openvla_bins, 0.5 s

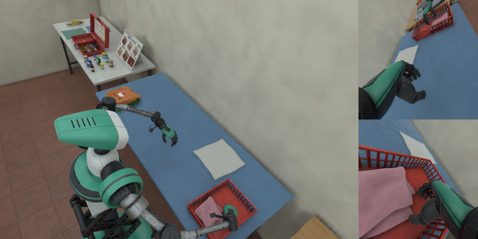R 273 579 1381, -6 67 74, 29 -70 66, 60, tips 15 7 124, 21 83 126, 4 83 125, -13 84 122, -28 85 110. L -73 166 1629, -3 73 68, -90 -31 30, 40, tips 15 -19 125, 21 -75 125, 4 -74 125, -13 -75 122, -27 -77 109. Base. Camera 1395, 7 -71 -70

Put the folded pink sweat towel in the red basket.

125 124 129 126 109 112 155 128 128 128 128 128 128 128 128 128 128 128 128 128 128 128 128 128 128 128 128 128 107 128 128 128 128 128 128 128 128 128 128 128 128 128 128 128 128 128 128
